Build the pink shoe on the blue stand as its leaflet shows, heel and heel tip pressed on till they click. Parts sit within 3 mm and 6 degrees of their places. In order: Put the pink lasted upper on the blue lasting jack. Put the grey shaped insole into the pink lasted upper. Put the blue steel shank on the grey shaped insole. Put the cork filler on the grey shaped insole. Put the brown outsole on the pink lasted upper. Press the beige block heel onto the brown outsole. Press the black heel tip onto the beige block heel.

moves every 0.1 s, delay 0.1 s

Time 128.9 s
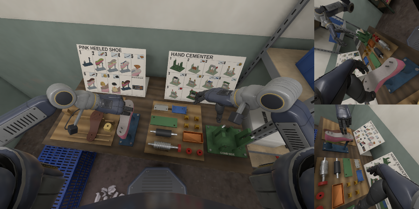C557 R552609314500600500436500577096t515488623i521606624m504606625r487607622l472604602e615597246 L458621323504591542401498513060t515491624i524416625m506415625r490459561l478460555e376572254 E500557

L459496539491495505500r500500502l500500502
L458499539490494506500r500500502
L459506538489494507500
L462515536488494507500l500500501e512490537
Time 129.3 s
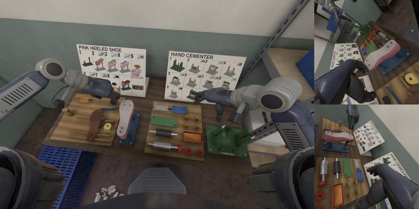C557 R552609314500600500436500577096t515488623i521606624m504606625r487607622l472604602e615597246 L440619339494596529401491507061t515491624i524416625m506415625r490460565l478460558e377566265 E500557

L473531527488493507500e514498534
L484546517489494507500e516510530
L493554508490495506500l501501501e516517523
L498553502493496504500e515521517
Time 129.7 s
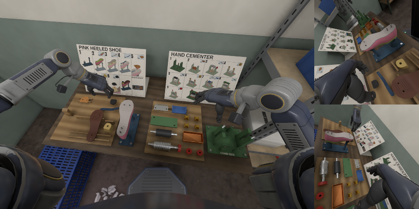C557 R552609313500600500436500577096t515488623i521606624m504606625r487607622l472604602e615597246 L428632351482598509402482501061t515491624i524416625m506415625r490460566l478460559e383566279 E500557

L500546499496497503500e513521512
L500537499498498502500e511518509
L500524499499499501500
L500514499500500500500
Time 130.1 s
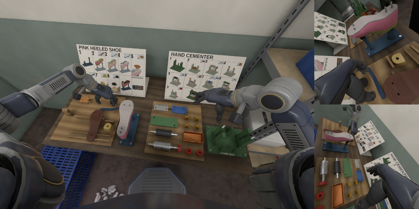C557 R552609313500600500436500577096t515488623i521606624m504606625r487607622l472604602e615597246 L427653351478597500403478498061t515491624i524416625m506415625r490460566l479461560e389575285 E500557

L501507499
L501503499
hold
hold
